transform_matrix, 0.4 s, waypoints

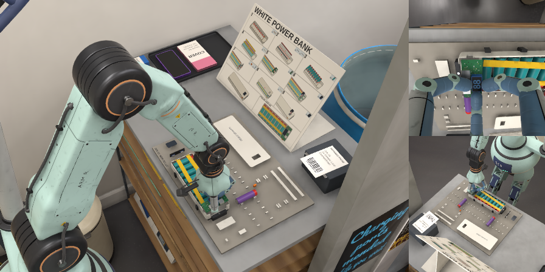R 388 48 55, 11 4 -99, 47 88 9, 15, tips 0 -17 133, 15 8 132, -11 6 133. Base. Camera 40 -531 1062, 32 59 -74, 88 -48 0
matrix: -0.874 0.472 0.113 0.388 0.479 0.876 0.045 0.048 -0.078 0.093 -0.993 0.055; gripper: 0.015; thumb: 0.000 -0.017 0.133; index: 0.015 0.008 0.132; middle: -0.011 0.006 0.133
base: 0.000 0.000 0.000

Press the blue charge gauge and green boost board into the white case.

matrix: -0.881 0.460 0.113 0.389 0.466 0.884 0.030 0.047 -0.086 0.079 -0.993 0.048; gripper: 0.001; thumb: 0.000 -0.008 0.127; index: 0.007 -0.001 0.126; middle: -0.008 0.004 0.131
base: -0.001 0.000 0.000
